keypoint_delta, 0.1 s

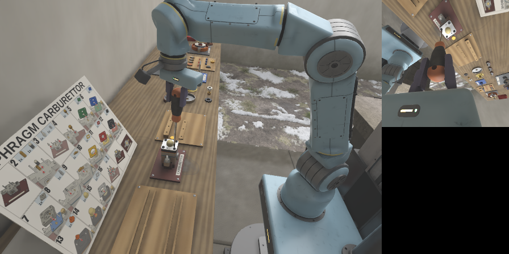R -28 301 525, -1 100 0, -86 -1 51, 31. Camera 579, 5 60 80, 100 -8 0

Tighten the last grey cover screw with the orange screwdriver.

R500499493499500523503501475
